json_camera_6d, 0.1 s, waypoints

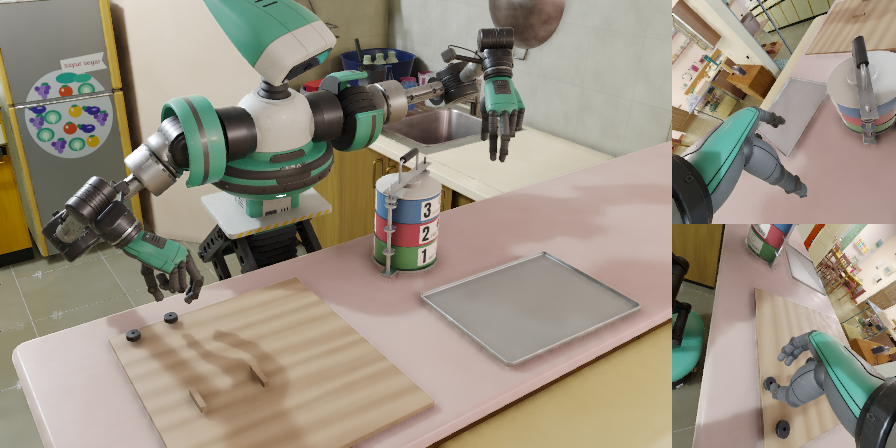R -289 125 1166, 2 88 47, 100 -3 1, 37, tips 15 21 124, 24 73 125, 7 73 126, -10 40 66, -21 39 59. L 325 -165 1372, 1 89 46, -3 -46 89, 96, tips 15 12 123, 23 -102 125, 6 -106 125, -10 -40 66, -21 -39 59. Base. Camera 701, -1 -89 -45
{"right": {"position": [-0.289, 0.125, 1.166], "rotation": [-0.025, -0.466, 0.885, 0.999, -0.029, 0.012], "gripper": 0.037, "thumb": [0.015, 0.021, 0.124], "index": [0.024, 0.073, 0.125], "middle": [0.007, 0.073, 0.126], "ring": [-0.010, 0.040, 0.066], "little": [-0.021, 0.039, 0.059]}, "left": {"position": [0.325, -0.165, 1.372], "rotation": [-0.999, 0.022, -0.024, -0.032, -0.456, 0.889], "gripper": 0.096, "thumb": [0.015, 0.012, 0.123], "index": [0.023, -0.102, 0.125], "middle": [0.006, -0.106, 0.125], "ring": [-0.010, -0.040, 0.066], "little": [-0.021, -0.039, 0.059]}, "base": [0.000, 0.000, 0.000]}

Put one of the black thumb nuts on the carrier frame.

{"right": {"position": [-0.298, 0.132, 1.164], "rotation": [-0.031, -0.460, 0.888, 0.999, -0.020, 0.025], "gripper": 0.037, "thumb": [0.015, 0.022, 0.124], "index": [0.023, 0.072, 0.125], "middle": [0.007, 0.073, 0.126], "ring": [-0.010, 0.040, 0.066], "little": [-0.021, 0.040, 0.059]}, "left": {"position": [0.325, -0.165, 1.372], "rotation": [-0.999, 0.019, -0.026, -0.032, -0.457, 0.889], "gripper": 0.096, "thumb": [0.015, 0.012, 0.123], "index": [0.024, -0.105, 0.124], "middle": [0.006, -0.106, 0.125], "ring": [-0.010, -0.040, 0.066], "little": [-0.021, -0.039, 0.059]}, "base": [0.000, -0.001, 0.000]}
